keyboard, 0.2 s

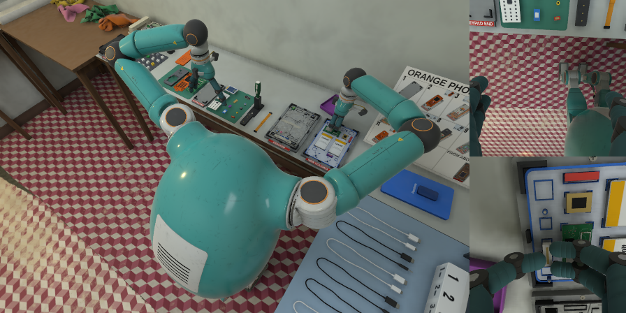R 373 813 699, 1 100 0, -59 0 -81, 3, tips 0 -10 130, 12 10 131, -12 10 131. L -140 628 713, 0 100 0, 80 0 -59, 126, tips 0 75 145, 12 -74 147, -12 -74 147. Base. Camera 827, -5 82 57, 100 6 0

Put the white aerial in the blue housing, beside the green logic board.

R> a1 f5 x3
